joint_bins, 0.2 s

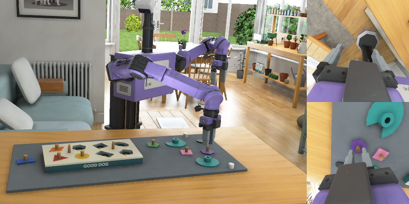R joints 110 26 51 70 -38 -83 62, 612 -199 62, 0 0 -100, -8 -100 0, 26. L joints 168 72 35 131 -23 -116 89, 350 280 228, 0 0 -100, 0 -100 0, 94. Torso joints 804. Base. Camera 1431 -1552 658, -62 74 -26, 75 66 5

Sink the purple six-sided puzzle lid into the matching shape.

123 127 127 127 124 134 126 72 128 128 128 128 128 128 128 255 128 128 128 128
